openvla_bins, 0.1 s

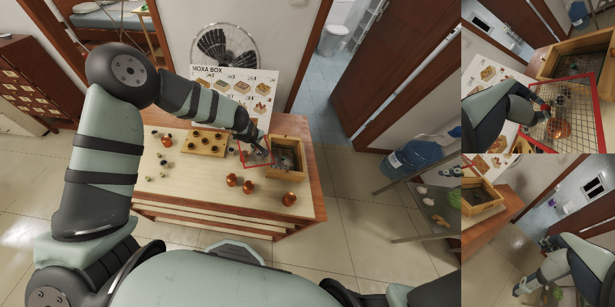R 506 86 340, 1 58 82, 23 -80 56, 81, tips 13 -10 103, 18 89 104, 3 90 105, -11 90 102. L 100 -28 629, 0 58 82, -57 67 -47, 6, tips 12 -25 105, 13 -50 106, 6 -37 59, -9 -34 53. Base. Head 11 54. Camera 615, 0 -58 -81

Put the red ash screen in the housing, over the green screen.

128 128 128 128 128 128 255 128 128 128 128 128 128 128 128 128 128 128 128 147 127 128 129 135 139 0 128 128 128 128 128 128 128 128 128 128 128 128 128 128 128 128 128
